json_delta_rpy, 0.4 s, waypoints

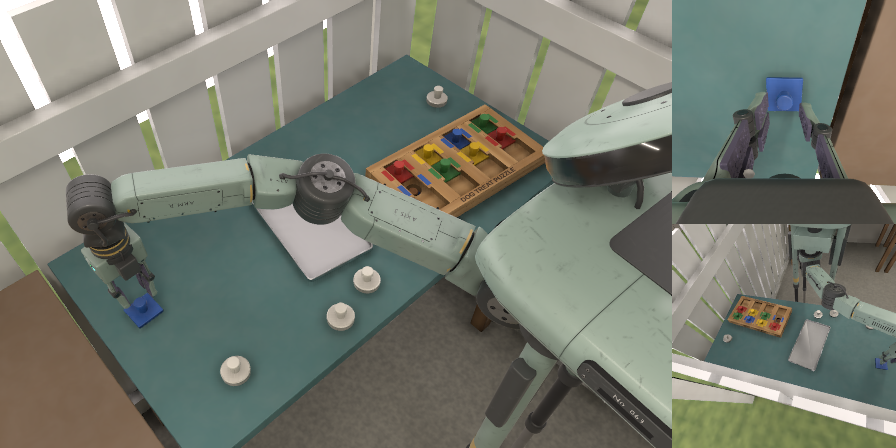R 669 508 73, 1 -1 -100, -14 99 -1, 37. Base. Camera -24 569 996, 50 -38 -78, -61 -80 0

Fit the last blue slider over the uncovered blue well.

{"arm": {"position": {"x": 0.8, "y": 0.2, "z": -22.8}, "rotation": {"roll": 0.6, "pitch": -0.1, "yaw": -0.5}}, "base": {"forward": -0.1, "left": 0.1, "turn_left": 0.0}}
